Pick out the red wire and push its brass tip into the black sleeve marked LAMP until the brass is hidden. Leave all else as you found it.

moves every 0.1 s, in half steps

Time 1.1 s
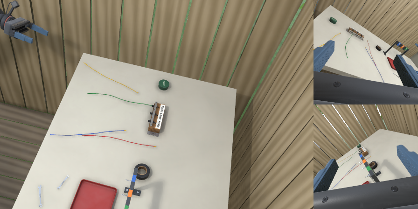C552 R513761341546507589584531455110e403808215 L416776540593507463469460414110e255823527

R498496499 L498498499
L507498494502500501500
R496496501 L519500485504500505500
L536500472507498511500
L550502462510498514500
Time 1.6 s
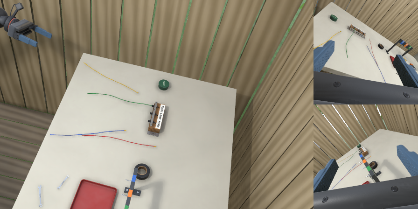C552 R513760341546507589583531455110e403807215 L423776535592514464472462412110e258821529

L565504451510498514500
L578506443510500514500
R498496499 L586506437511500516500
L586508437512498515500
R496496499 L587510433512498515500
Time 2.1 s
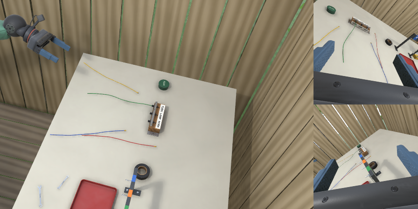C552 R514761341546507589583531455110e403808215 L445779519590530467477467408110e277813534

L584512436510498514500
L584512436510498514500
L586514435510498514500
L588514434511498516500
L586518435511498516500
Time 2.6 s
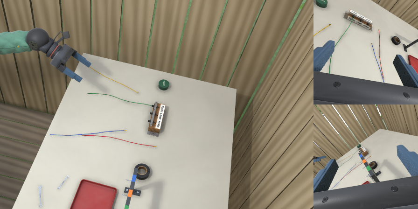C552 R514761341546507589583531455110e402808215 L469784502585544472482473405110e304807533

L583518438512498513500
L583520438512498513482
L584520437512498515500
L583522438511498516463
L584524436510498514500
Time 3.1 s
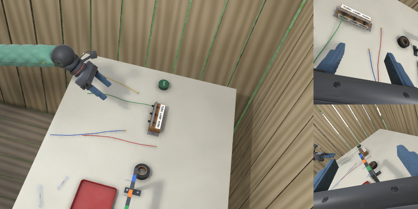C552 R514761341546507589583531455110e402807215 L492790485578558478487481403073e331801526

L583526438510498514480
L583530438511498516500
L583530438512498513482
L579536439512498513500
L577538442510498514482
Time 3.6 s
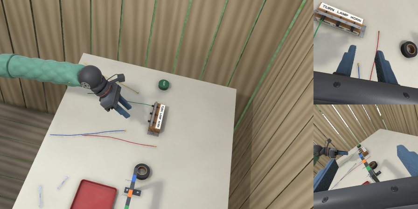C552 R514761341546507589583531455110e402807215 L515800469570570485490489401027e356794512

L577542442511498516500
L576546444512498513500
L569552450512498513500
L560556455510498514500
L541552468509498512500
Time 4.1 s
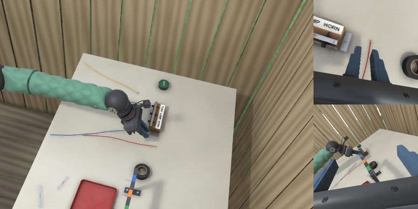C552 R514761341546507589583531455110e402807215 L533813456561579493492497400018e378787491

L527548478506498509500
L515538488504500505500
L507522494
L501512498
hold
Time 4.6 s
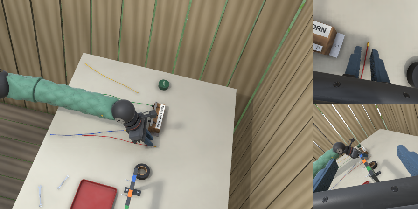C552 R513761341546507589583531455110e402807215 L538822453557582495492500400018e383787483

hold
hold
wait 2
L494494502
L492492502
hold
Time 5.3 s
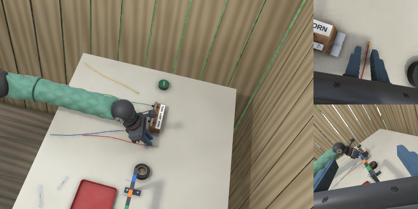C552 R514761341546507589583531455110e402807215 L537822453557582496492500400018e382787484

hold
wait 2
L501500498
L505502495
L505502495
L503502497
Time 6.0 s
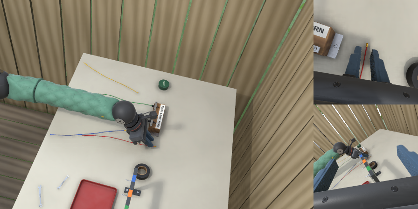C552 R514761341546507589583531455110e402807215 L539823452557582495492500400018e383787482

L504504499
L505504496
L503504497
L499504498
L498506499
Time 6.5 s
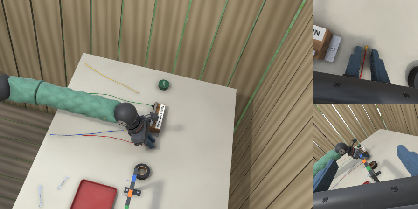C552 R514761341546507589583531455110e402807215 L540825452557582495492500400018e384787480

L499506498
L499506498
L499506496
L496496499
hold
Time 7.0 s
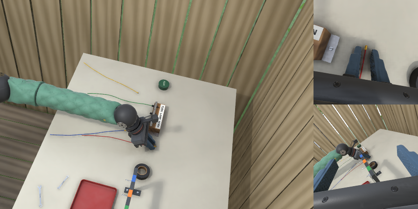C552 R513760341546507589584531455110e402807215 L540827451557582496492500400018e385788480

L498496501
hold
hold
hold
L498496501500500500482
hold
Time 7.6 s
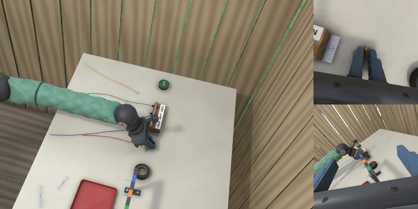C552 R514761341546507589583531455110e402807215 L541827452557582496492500400002e385788480

L498496499
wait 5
L496496499
hold
L498496499
hold
hold
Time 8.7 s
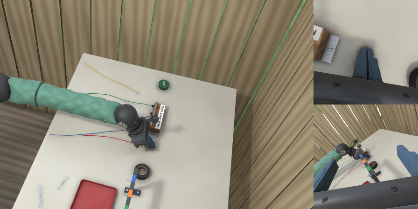C552 R513761341546507589583531455110e402807215 L541827451557582496492500400001e385788480

L496484501
L496472501
L495456505500502500500
L492448510500504500500
L487438522502504499500
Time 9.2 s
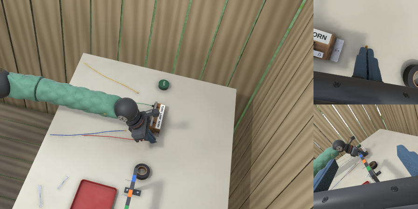C552 R513761341546507589583531455110e402807215 L540818453557582495491500400001e385784482

L483436536500504500500
L475440554500504500500
L470448572500504500500
L464468582500504500500
L464490582500504500500
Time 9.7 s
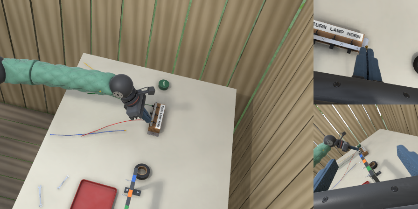C552 R513761341546507589583531455110e402807215 L534806468557582493487501401001e379779493

L466512580500504500500
L469528577500504500500
L477536560500504500500
L485538545500504500500
L497532528500504500500
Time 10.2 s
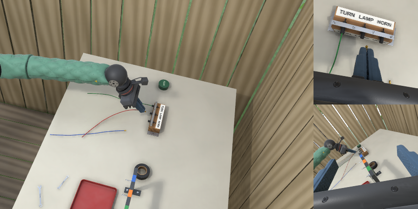C552 R513761341546507589583531455110e402807215 L528815486556582491483500401001e371783501

L505528517500504500500
L508514506
L507504502499502498500
hold
L498496501
hold
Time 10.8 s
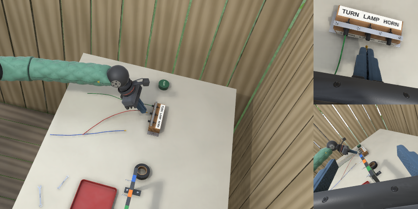C552 R513761341546507589583531455110e402807215 L530818488556582489481500402001e372784499

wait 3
L498496499
hold
L498496499
hold
hold
L502496499
L508496498501500502500
L509496495
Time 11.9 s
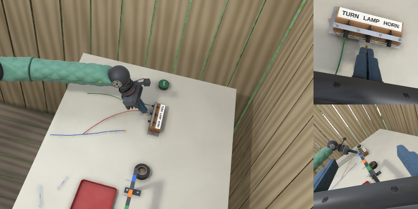C552 R513761341546507589583531455110e402807215 L531818488556582489481500402001e374784498

L507496496
L506496500
L506494498
hold
hold
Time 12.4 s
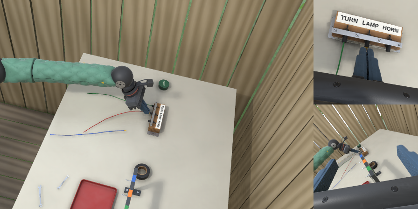C552 R513761341546507589583531455110e402807215 L533818488555583490481500402001e376782495

hold
L503496497
L509496495
L509496495499504498500
L507496496
L505496496499496498500
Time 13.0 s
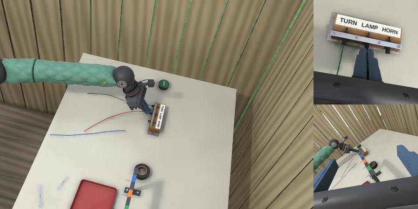C552 R513760341546507589583531455110e402807215 L534818487555583489480500402001e377782494

L505496495499490498500
L505494495499498496500
L505494496499510496500
L505494496499504498500
L507494494501492498500
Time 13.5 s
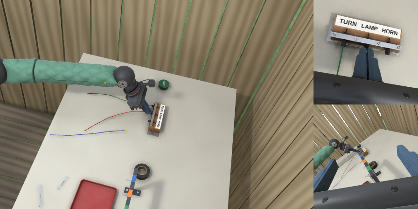C552 R514761341546507589583531455110e402807215 L535818487555583489480500402001e378781493

L507494494
L507494494499502496500
hold
L507496494
L507496494499502498500
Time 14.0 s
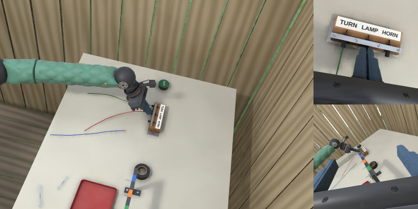C552 R513760341546507589584531455110e402807215 L536818487555583490482500402001e379781492

hold
hold
L501496498
L498496501499500496512
hold
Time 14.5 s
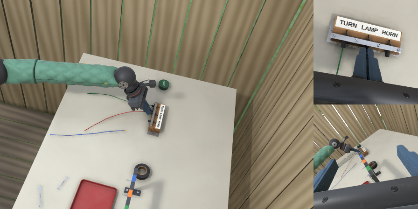C552 R514761341546507589583531455110e402807215 L536818487555583489482500402001e379781493

hold
hold
L494494502501500496500
R496494501 L490494503499500488500
L486494504497500482500e478540510
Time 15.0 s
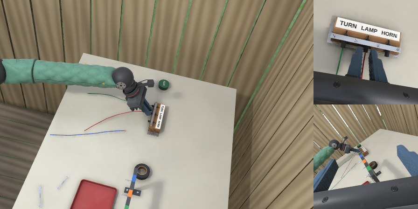C552 R514760341546507589584531455110e403807215 L535818487560579489482500402013e376783495

R496496499 L488496503498500484500e485534506
hold
hold
hold
hold
hold
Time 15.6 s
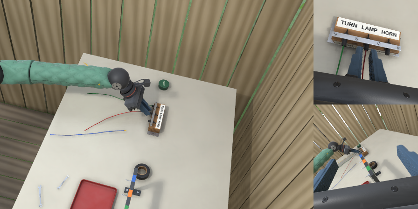C552 R514761341546507589583531455110e402807215 L535818487564576489482501402013e373787497

L494496502
hold
L496498501
hold
hold
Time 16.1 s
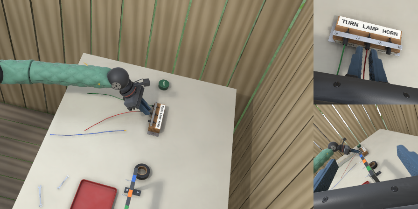C552 R513761341546507589583531455110e402807215 L534818488564576489482501402013e373787498

hold
L499494498500500500487
L499494496
L499494496
hold
hold
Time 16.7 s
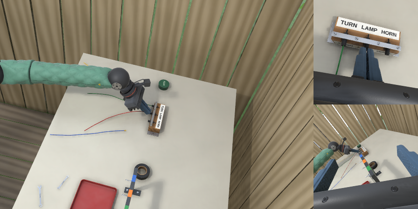C552 R513761341546507589583531455110e402807215 L535818487564576489482501402002e373787497

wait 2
L499496498
L501496498500502500500
L503496497500506500500
L503496497499506498500
L503496497499496498500
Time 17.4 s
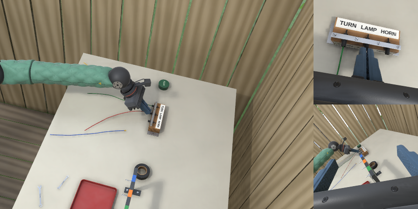C552 R513760341546507589583531455110e402807215 L535818487563577487479500402002e374786496

L503496495499488498500
R498496501 L503496497499498498500
L503496497499510498500
L505496496499502498500
L505496495499490498500
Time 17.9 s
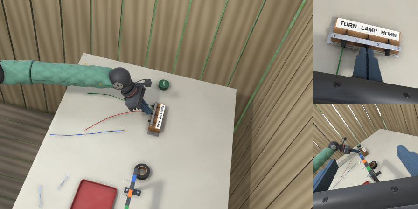C552 R514761341546507589583531455110e403807215 L535818487563577489482500402002e374786496

L505496495499494498500
L505494495499504496500
L505494496499506496500
L505496496
hold
L505496495
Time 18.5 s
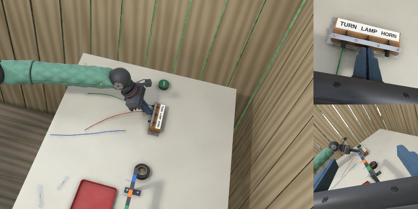C552 R513760341546507589583531455110e403807215 L536818487563577488482500402002e374786496

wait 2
L501494498
L498494501
R496496499 L496494501
L496494501
L496494501
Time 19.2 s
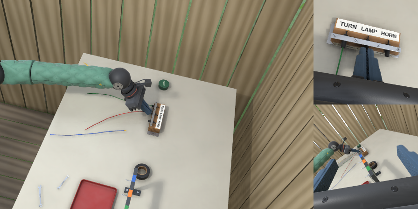C552 R514761341546507589583531455110e402807215 L536818487563576488481500402002e374786496

hold
R498496499
hold
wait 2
L496494501500500500523
R496496501
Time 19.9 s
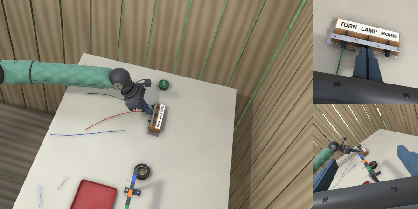C552 R514761341546507589583531455110e402808215 L536818487564576488481500402003e374786496

hold
L496498499
L496492499500500500516
L492482500
L488468501
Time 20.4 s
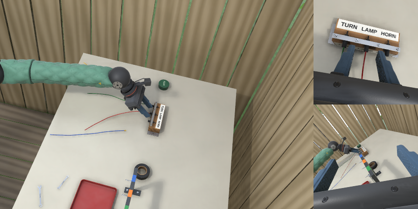C552 R514761341546507589583531455110e402808215 L535817487564576488481500402041e373786497

L482454503
L474438503
L464426506
L460424507
L462432506
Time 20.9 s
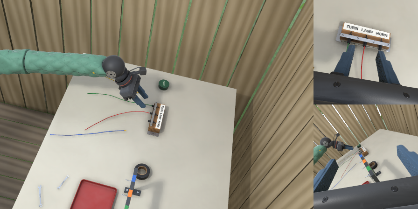C552 R513761341546507589583531455110e402808215 L528802489564576488481500402041e368781505

L468446505
L476460502
L484476502
hold
L496494499
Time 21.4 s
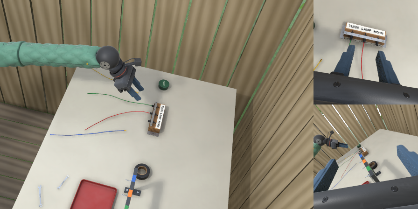C552 R514761341546507589583531455110e402808215 L523793490564576488481500402041e365778509

hold
hold
hold
hold
L498496499
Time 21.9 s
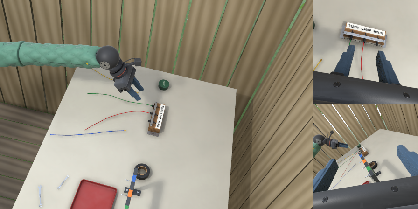C552 R514761341546507589583531455110e402808215 L523793490564576488481500402041e365778510

hold
hold
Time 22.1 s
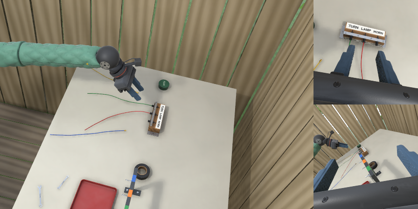C552 R514761341546507589583531455110e402808215 L523793489564576488481500402041e365778509

L498496499
hold
hold
hold
hold
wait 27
done
